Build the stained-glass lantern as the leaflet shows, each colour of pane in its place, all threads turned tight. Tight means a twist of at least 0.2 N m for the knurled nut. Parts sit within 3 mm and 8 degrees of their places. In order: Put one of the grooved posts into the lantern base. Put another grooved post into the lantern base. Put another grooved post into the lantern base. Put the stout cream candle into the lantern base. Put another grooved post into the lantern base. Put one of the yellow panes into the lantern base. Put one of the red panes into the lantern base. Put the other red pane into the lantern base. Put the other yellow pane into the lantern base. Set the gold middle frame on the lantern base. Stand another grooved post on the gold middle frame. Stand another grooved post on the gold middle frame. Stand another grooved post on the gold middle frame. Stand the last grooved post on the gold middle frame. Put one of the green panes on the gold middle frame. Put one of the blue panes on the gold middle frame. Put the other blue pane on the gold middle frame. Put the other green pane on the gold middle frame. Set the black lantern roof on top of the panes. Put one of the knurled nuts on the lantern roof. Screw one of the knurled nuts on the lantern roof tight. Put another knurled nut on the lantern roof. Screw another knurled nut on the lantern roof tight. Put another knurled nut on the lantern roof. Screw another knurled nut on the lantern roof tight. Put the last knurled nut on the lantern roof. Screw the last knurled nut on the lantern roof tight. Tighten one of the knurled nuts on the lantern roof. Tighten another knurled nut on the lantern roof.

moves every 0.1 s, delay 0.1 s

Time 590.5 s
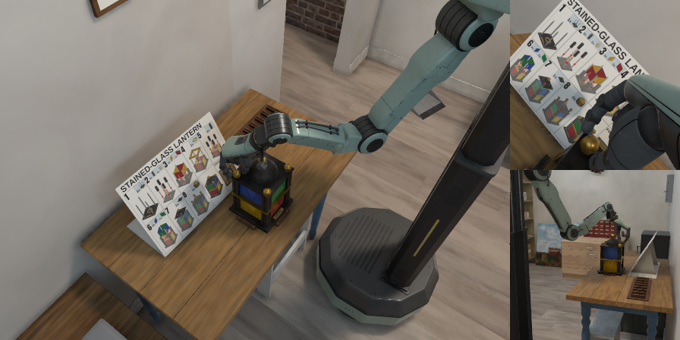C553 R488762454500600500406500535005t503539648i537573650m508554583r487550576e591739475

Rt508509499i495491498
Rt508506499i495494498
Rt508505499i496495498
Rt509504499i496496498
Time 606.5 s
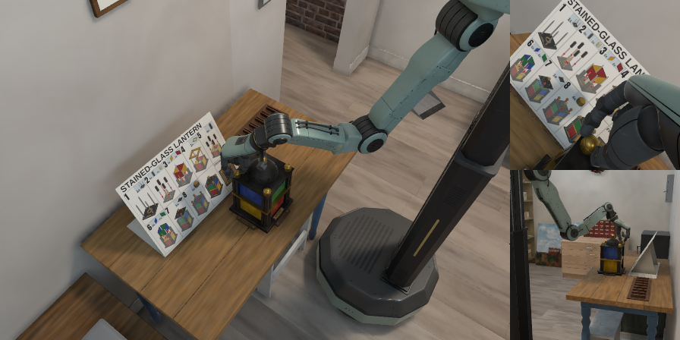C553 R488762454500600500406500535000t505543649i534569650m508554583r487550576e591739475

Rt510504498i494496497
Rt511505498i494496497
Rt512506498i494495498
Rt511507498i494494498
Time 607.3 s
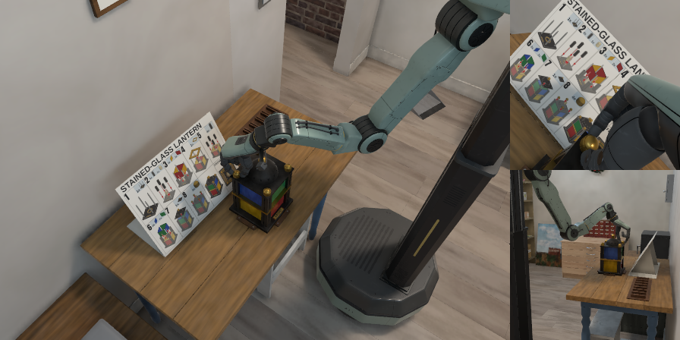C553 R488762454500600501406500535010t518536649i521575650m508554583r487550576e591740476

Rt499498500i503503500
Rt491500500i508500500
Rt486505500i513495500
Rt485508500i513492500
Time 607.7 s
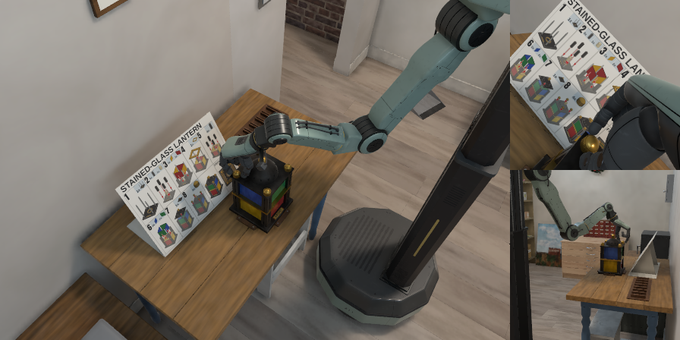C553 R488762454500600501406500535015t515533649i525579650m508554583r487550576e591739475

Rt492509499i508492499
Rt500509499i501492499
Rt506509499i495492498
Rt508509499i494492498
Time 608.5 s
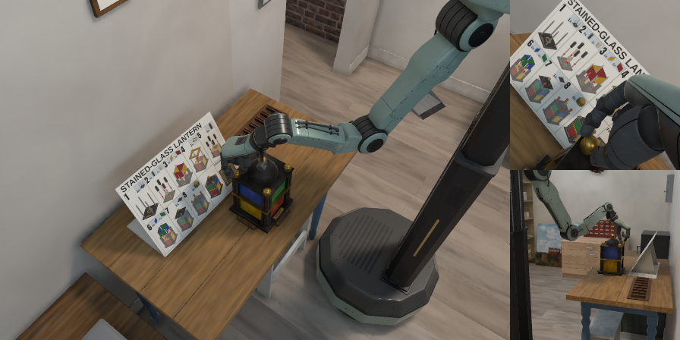C553 R488762454500600501406500535000t506544648i534569650m508554583r487550576e591739475

Rt510504498i494496497
Rt511505498i494495497
Rt511507498i494494498
Rt510508498i495493498
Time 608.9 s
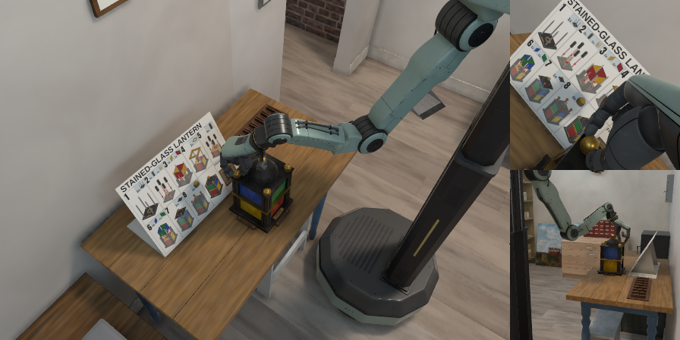C553 R488762454500600501406500535006t512539648i527574650m508554583r487550576e591740475

hold
Rt502498500i498503500
Rt501495500i499505500
Ri501505500
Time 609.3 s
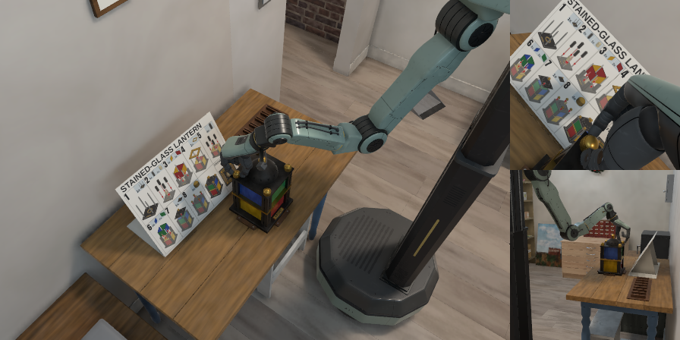C553 R488762454500600501406500535009t518537649i521575650m508554583r487550576e591740475

Rt495498500i506502500
Rt488503500i512498500
Rt485507500i514493500
Rt489509499i510491499
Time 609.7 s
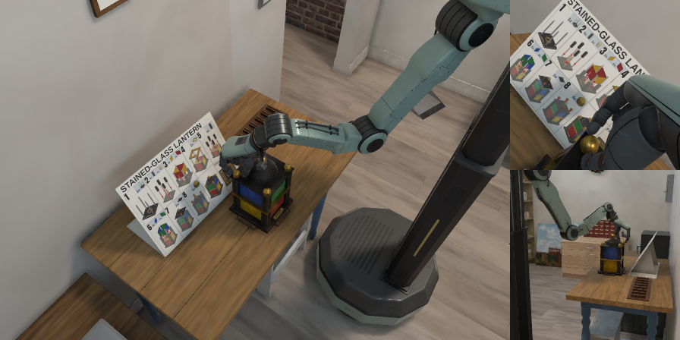C553 R488762454500600501406500535014t512533649i528579650m508554583r487550576e591739475

Rt496509499i503492499
Rt504509499i497492498
Rt507509499i494491498
Rt508505500i495494499
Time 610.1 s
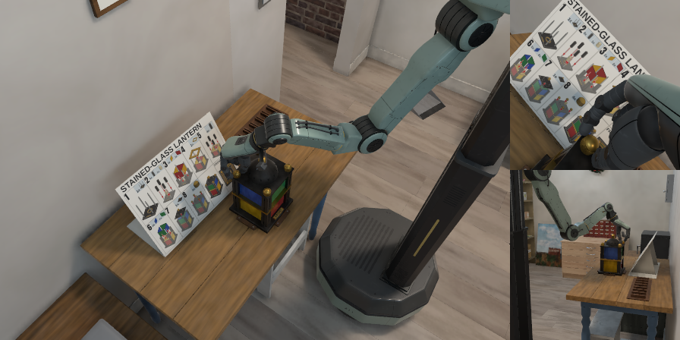C553 R488762454500600501406500535000t503544648i536569649m508554583r487550576e591739475

hold
Rt508505500i497495498
Rt508505500
Rt508505499i497495498
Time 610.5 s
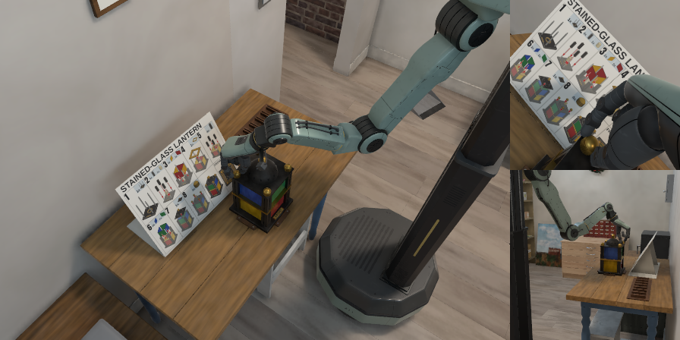C553 R488762454500600500406500535000t505543648i533569650m508554583r487550576e591739475

Rt509505499
Ri496495498
Rt509505499
Ri497495498
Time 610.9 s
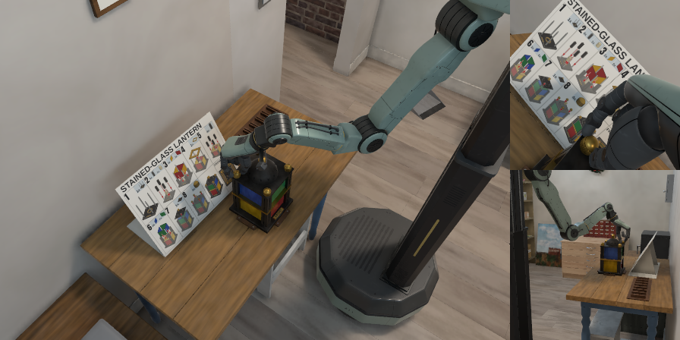C553 R488762454500600500406500535002t507541648i532571650m508554583r487550576e591739475

Rt502500500i500501500
Rt500498500i502503500
Rt499497500i503504500
Rt498498500i503502500
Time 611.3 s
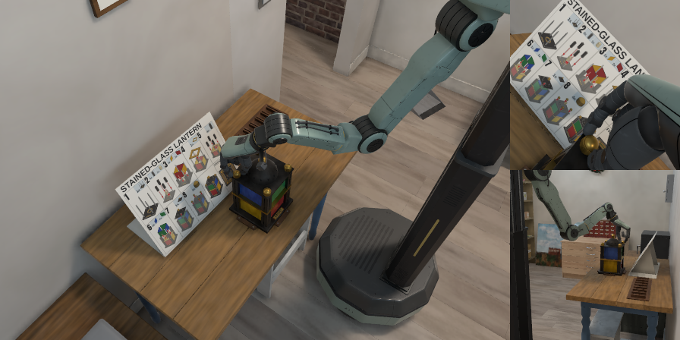C553 R488762454500600500406500535006t508539648i531574650m508554583r487550576e591740476

Rt496501500i504499500
R500500500t494503500i504496500
Rt495505500i504496500
Rt499505500i501496499
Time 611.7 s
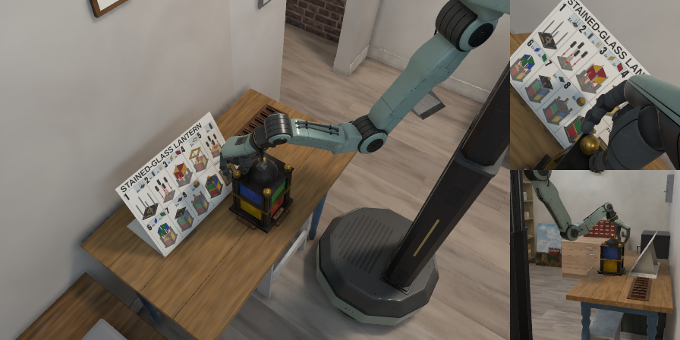C553 R488762454500600501406500535007t503538648i536574650m508554583r487550576e591739475

Rt504507500i498494499
Rt508508499i495491498
Rt508508499i495492498
Rt508505500i496495499
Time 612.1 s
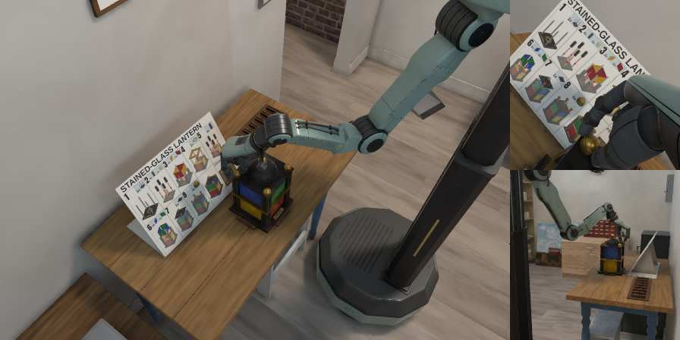C553 R488762454500600501406500535000t504544648i536568650m508554583r487550576e591740475

hold
Rt506504500
hold
hold
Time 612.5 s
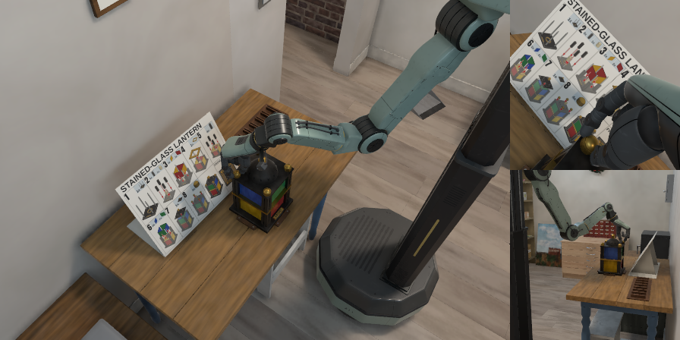C553 R488762454500600500406500535000t505544648i534568650m508554583r487550576e591740475

Ri497495498
Rt507505499
hold
hold
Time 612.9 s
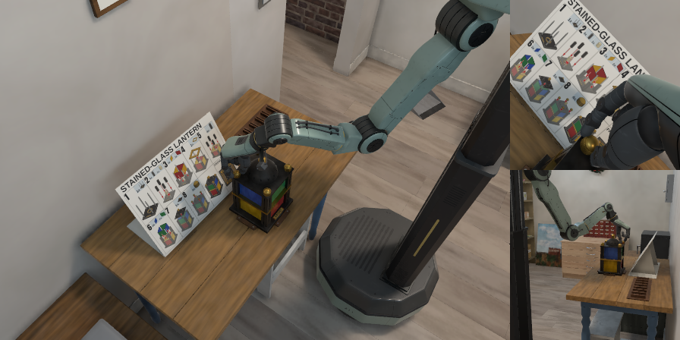C553 R488762454500600500406500534000t505543648i533569650m508554583r487550576e591740475

Rt504505500i499496498
Rt498500500i503501499
Rt495497500i504504500
Rt498496500i501505500
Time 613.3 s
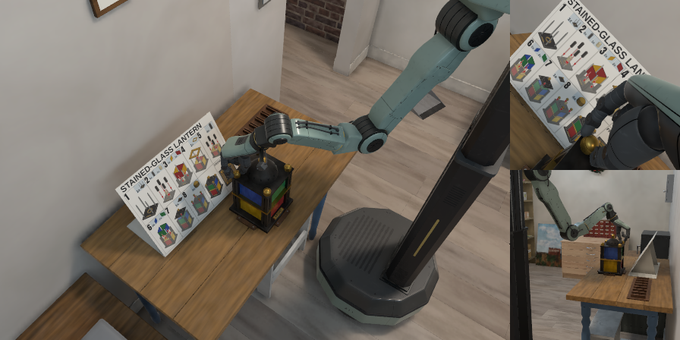C553 R488762454500600500406500535000t505543648i534569650m508554583r487550576e591740475

Rt505493500i496507500
Rt512492500i490507500
Rt514493500i487506500
Rt498501500i501499500
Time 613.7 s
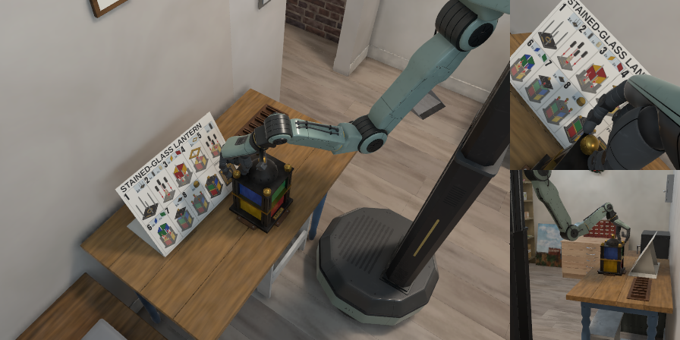C553 R488762454500600501406500535010t509536648i531577650m508554583r487550576e591740475

Rt501500500i497500500m500499504r500499502
Rt505498500i495501500m500499506r500499504
Rt508497500
Rt505506500i497499500
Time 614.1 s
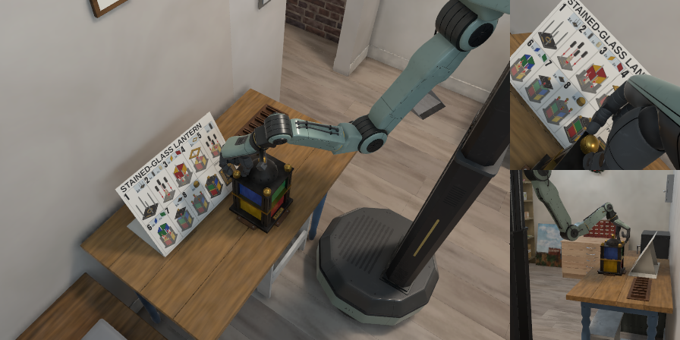C553 R488762454500600501406500535013t515534649i524579650m508553587r487549578e591739475

Rt501505500i499497500
Rt501505500i500496500
Rt500499500i500496500
Ri500496500
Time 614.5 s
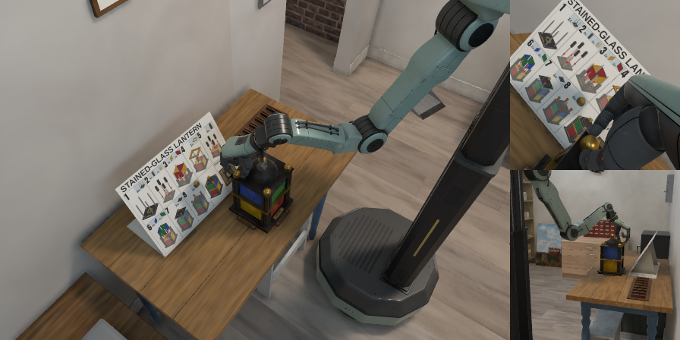C553 R488762454500600501406500535010t519537649i521578650m508553589r487549580e591739475

Rt500505499i500497499
Rt501511497i501493498m500500497r500500497
Rt502515496i502490497m500499496
Rt501512497i501490497m500500496r500500496
Rt501512497i502489497m500500496r500500497
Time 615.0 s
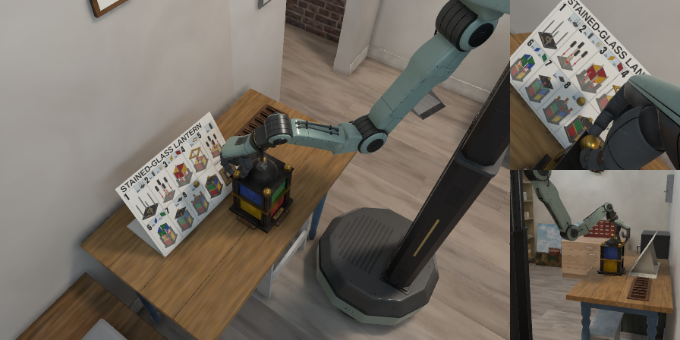C553 R488762454500600501406500535007t520538648i521575650m508553587r487549577e591740475

Rm500500496r500500497
Rm500500496r500500497
Rm500500496r500501497
Ri501489497m500500496r500501497
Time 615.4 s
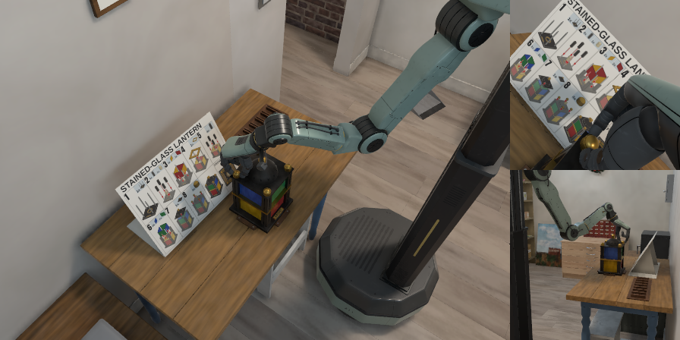C553 R488762454500600501406500535008t519537649i521576650m508553582r487549573e591740475

hold
Rm500501497r500501497
hold
hold
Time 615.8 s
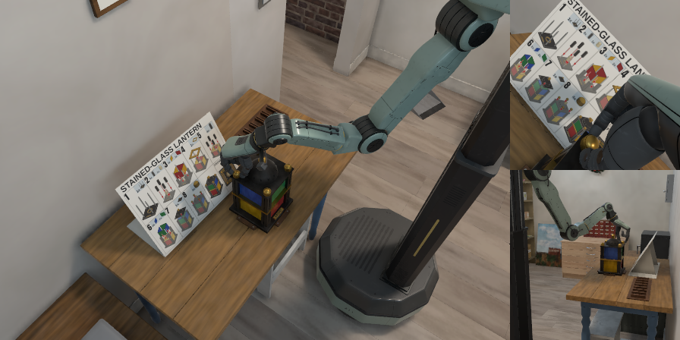C553 R488762454500600501406500535008t519537649i521576650m508553577r487550570e591740475

Rr500501499
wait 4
Rt501507498i501494498m500500501r500500501
Rt500496500i500504500m500500503r500499502
Rt498495500i502505500m500500504r500499503
Rt492498500i507502500r500499503
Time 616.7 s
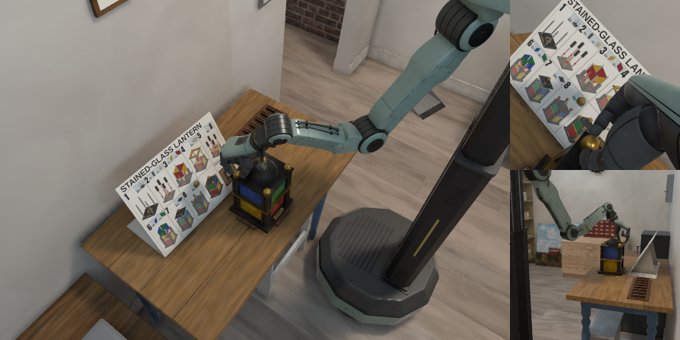C553 R488762454500600501406500535012t519535649i521578650m508554578r487551569e591740475

Rt487503500i513497500m500500502r500500503
Rt485508500i514493500m500500502
Rt490509500i509492500r500500502
Rt499510500i501491499m500500502
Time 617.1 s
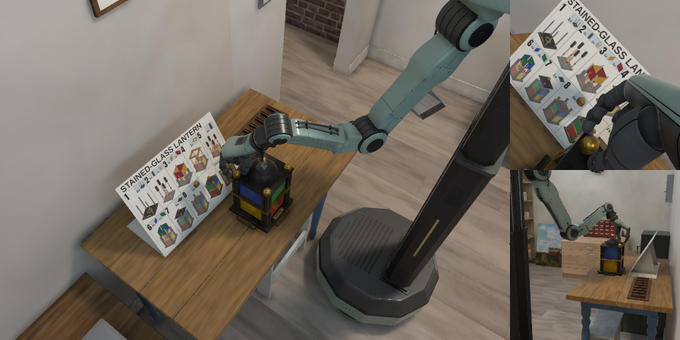C553 R488762454500600500406500535007t504538649i536575650m508554581r487551573e591739475

Rt508512499i495488497
Rt511513498i493487496r500500501
Rt512507499i495492497m500500501
hold
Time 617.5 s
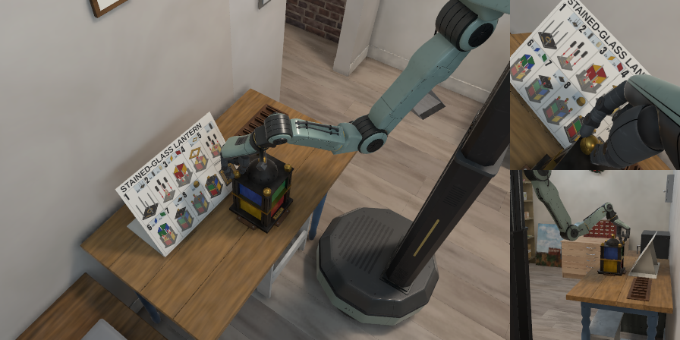C553 R488762454500600500406500535000t506546649i534567649m508554583r487550574e591739475

Rt511506499i495493497
Rt512507498i494493497
Rt514508497i494492496
Rt515510497i494491496m500500501
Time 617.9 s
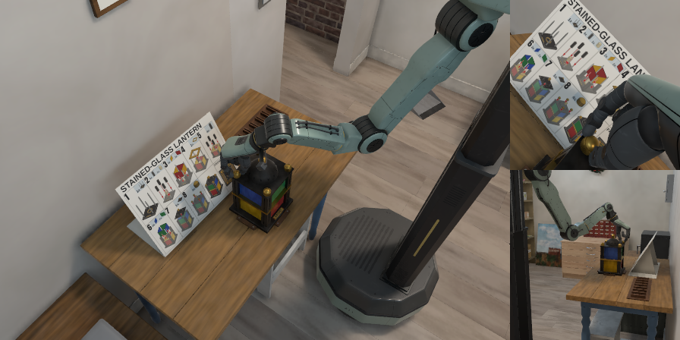C553 R488762454500600500406500534001t507542649i530571650m508554584r487550574e591740475

Rt515511497i494490496r500500501
Rt515512496i495490496
Rt510511496
Rt505496501i497505501
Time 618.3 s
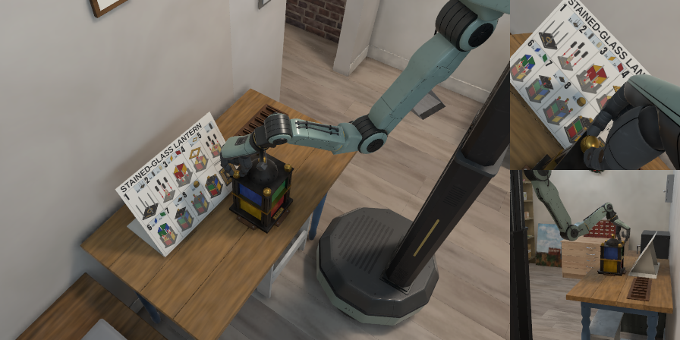C553 R488762454500600501406500534004t515540648i523572649m508554584r487550575e591740475

Rt504494501i498508501
Rt502494501
Rt496496500i505504500
Rt489501500i511499500
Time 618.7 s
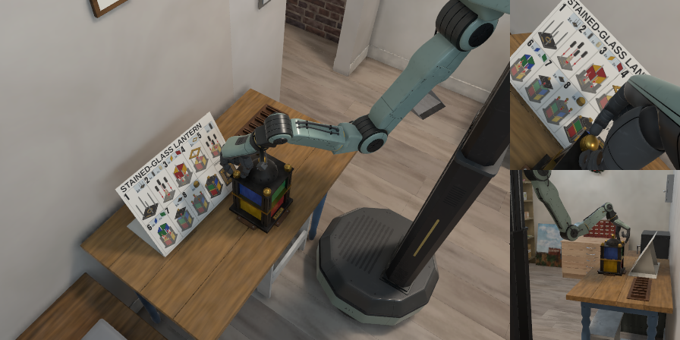C553 R488762454500600500406500535013t519534649i521579650m509554585r487550575e591740476

Rt485506500i514494500
Rt487509500i512492500
Rt495509499i504491499
Rt505511499i497489498
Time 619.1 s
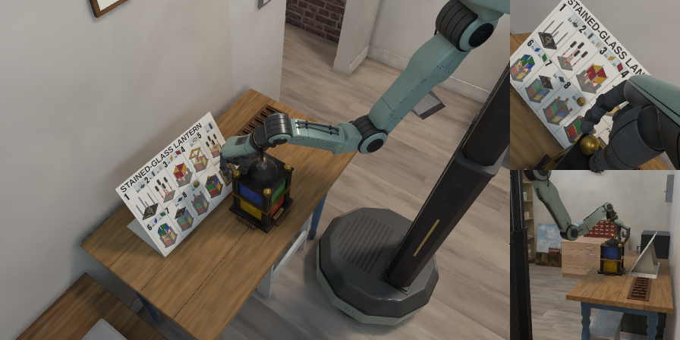C553 R488762454500600500406500535005t502540649i538573650m508554585r487550575e591739475

Rt510513498i493487496
Rt512508500i494491498
Ri496494498
Rt511506499i496494497
Rt512507498i495494496
